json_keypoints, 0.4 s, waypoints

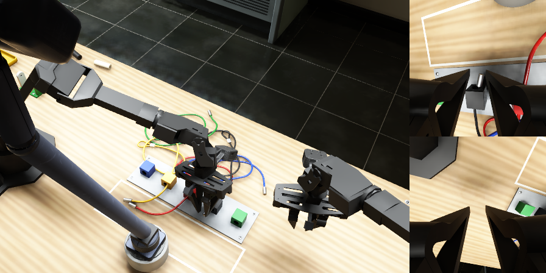R 173 -296 119, 0 1 -100, -30 95 1, 23. L 143 -73 42, -26 -22 -94, 20 94 -28, 23. Camera -313 -285 893, 59 28 -75, 47 -88 3
{"right": {"points": [172.5, -296.6, 238.8, 179.3, -316.2, 118.6, 166.3, -275.1, 118.9]}, "left": {"points": [174.2, -46.2, 154.3, 147.3, -52.7, 35.5, 138.8, -93.5, 47.6]}}

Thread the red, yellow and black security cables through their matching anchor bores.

{"right": {"points": [172.6, -296.6, 238.9, 179.4, -316.1, 118.7, 166.5, -275.0, 119.0]}, "left": {"points": [174.7, -46.9, 138.7, 147.0, -54.2, 20.2, 138.5, -94.9, 32.6]}}
